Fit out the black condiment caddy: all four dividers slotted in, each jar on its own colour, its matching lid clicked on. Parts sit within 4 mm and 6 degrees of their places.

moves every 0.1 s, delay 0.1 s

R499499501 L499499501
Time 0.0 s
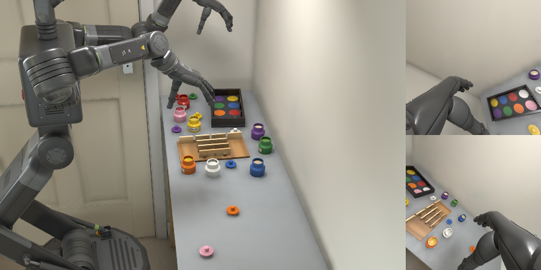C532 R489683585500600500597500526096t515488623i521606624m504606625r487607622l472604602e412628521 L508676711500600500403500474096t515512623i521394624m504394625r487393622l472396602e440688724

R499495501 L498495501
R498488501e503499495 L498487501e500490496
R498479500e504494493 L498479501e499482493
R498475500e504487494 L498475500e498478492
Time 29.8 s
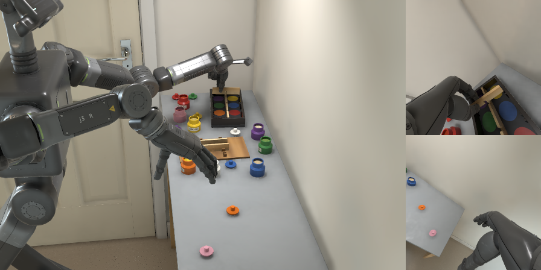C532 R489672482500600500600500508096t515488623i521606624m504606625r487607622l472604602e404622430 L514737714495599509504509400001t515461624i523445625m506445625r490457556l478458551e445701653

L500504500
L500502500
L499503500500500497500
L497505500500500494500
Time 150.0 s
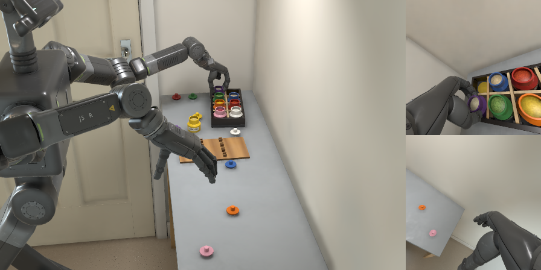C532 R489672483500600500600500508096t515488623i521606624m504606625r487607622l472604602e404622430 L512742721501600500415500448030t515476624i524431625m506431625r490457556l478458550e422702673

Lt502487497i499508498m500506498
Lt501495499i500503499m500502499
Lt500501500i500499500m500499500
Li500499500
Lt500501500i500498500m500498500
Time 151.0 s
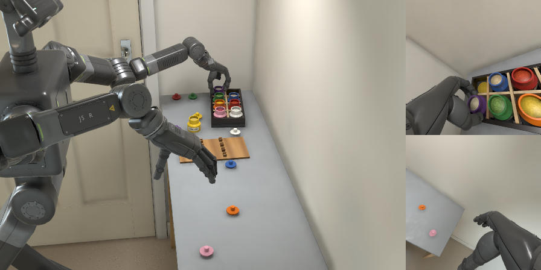C532 R489672483500600500600500508096t515488623i521606624m504606625r487607622l472604602e404622430 L512742721500600500415500448040t515481624i524427625m506426625r490457556l478458551e422702673

Lr500502506l500501504
L500498499r500500504l500500502
Lr500500504l500500502
Lr500500502
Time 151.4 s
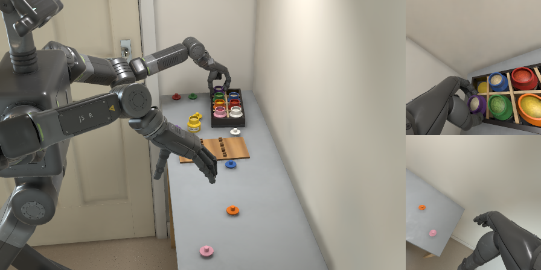C532 R489672483500600500600500508096t515488623i521606624m504606625r487607622l472604602e404622430 L512742721500600500415500448041t515481624i524426625m506425625r490459562l478460556e422702673

L499497500r500500502l500500502
L499495500r500500502
L499492500l501500502
L500488499r500501501
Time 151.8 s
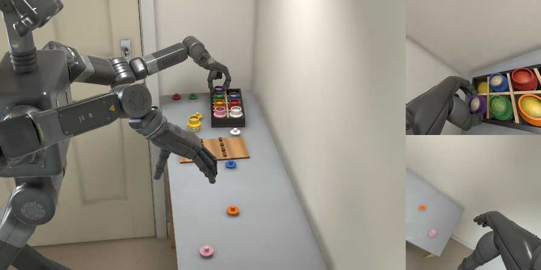C532 R489672483500600500600500508096t515488623i521606624m504606625r487607622l472604602e404622430 L512741721501600500415500448041t515481624i524426625m506425625r490459565l478460558e422702673

L499483498t500503500i500497500m500497500
L496479490501499500500l500500501
L491477480500497500500m500498500
L484482464500495500500e476512505
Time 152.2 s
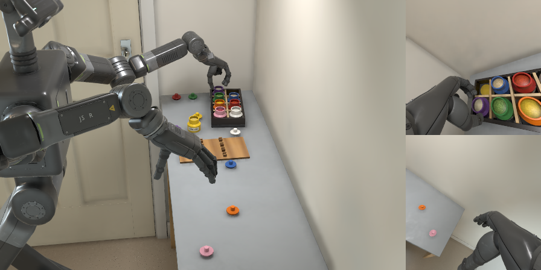C532 R489672483500600500600500508096t515488623i521606624m504606625r487607622l472604602e404622430 L512735719501600500415501447045t515483624i524423625m506423625r490460566l479461559e421702674

L478490452500494500500
L476496446500494501500
L476498445499493501500
L476500445499493501500
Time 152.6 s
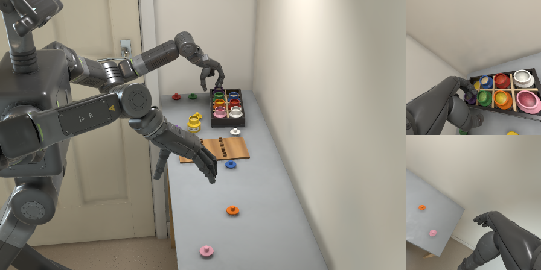C532 R489672483500600500600500508096t515488623i521606624m504606625r487607622l472604602e404622430 L504730702501600501419501441046t515484624i524423625m506423625r490460566l479461560e411708675

L476501445499493501500
L477502445499493501500
L478505448499494501500
L482511459499495501500
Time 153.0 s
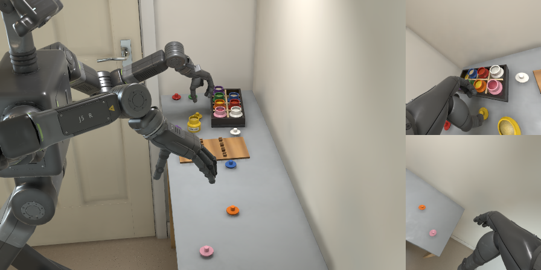C532 R489672482500600500600500508096t515488623i521606624m504606625r487607622l472604602e404622430 L494730679501600501426501433046t515484624i524423625m506423625r490460566l479461560e405715671

L488515471499496501500
L494516485
L498513495
L500508499
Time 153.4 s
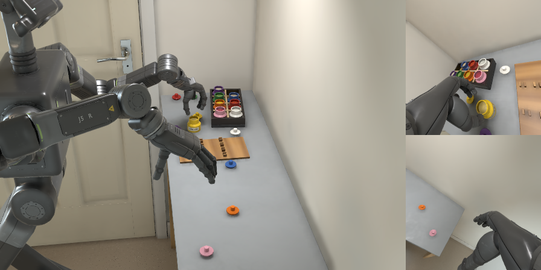C532 R489672482500600500600500508096t515488623i521606624m504606625r487607622l472604602e404622430 L489735666500600500430500429046t515484624i524423625m506423625r490460566l479461560e402721667

L501502500500500500500
hold
hold
hold
hold
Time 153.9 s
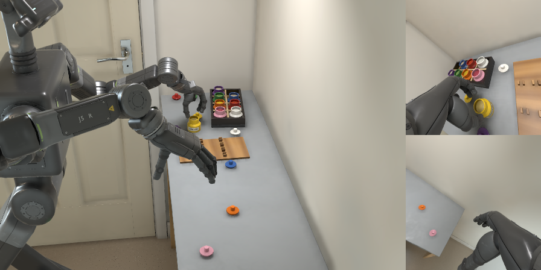C532 R489672482500600500600500508096t515488623i521606624m504606625r487607622l472604602e404622430 L489737666500600500430500429046t515484624i524423625m506423625r490460566l479461560e402721666

L500500501
hold
L500500501
L501500501
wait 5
L500505500
L500511501
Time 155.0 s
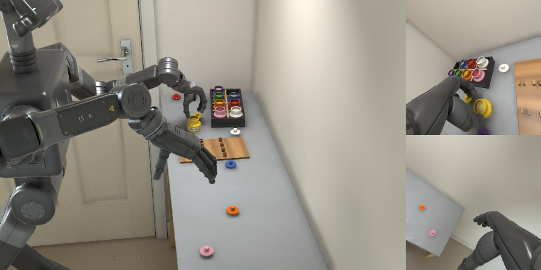C532 R489672482500600500600500508096t515488623i521606624m504606625r487607622l472604602e404622430 L489737667500600500430500429046t515484624i524423625m506423625r490460566l479461560e402721666

L499515501
L499515500t500497500i500503500m500503500
L500513499t500495500i500505500m500505500
L500509500t500495500i500505500
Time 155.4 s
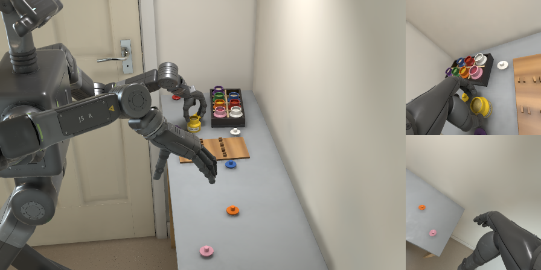C532 R489672482500600500600500508096t515488623i521606624m504606625r487607622l472604602e404622430 L489743667500600500430500429045t515483624i524423625m506423625r490460566l479461560e399723665

L500505500t500496500i500505500m500505500
Lt500496500i500505500m500505500
L501500500i500505500m500505500
Lt500501500i500503500m500499500
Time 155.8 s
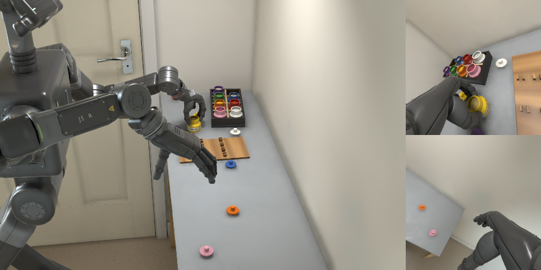C532 R489672482500600500600500508096t515488623i521606624m504606625r487607622l472604602e404622430 L489745667500600500430500429033t515478624i524430626m506429625r490460566l479461560e399723665

Lt500493499i499503499m500502499r500500499l500500499
Lt501485497i499505498m500506498r500500497l500500497
Lt501480495i499508498m500509497l501500497
Lr500500497
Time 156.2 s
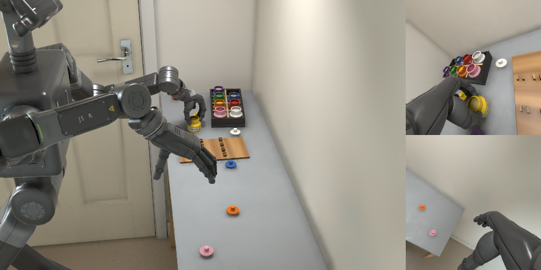C532 R489672482500600500600500508096t515488623i521606624m504606625r487607622l472604602e404622430 L489745667500600500430500429031t515477624i524431625m506430625r490460564l478460558e399723665

Li499510498m500510497r500500497l501499498
L500497500r500500497l500500498
L500493500r500500497l500500498
L500487501t502482496r500500497l500500498
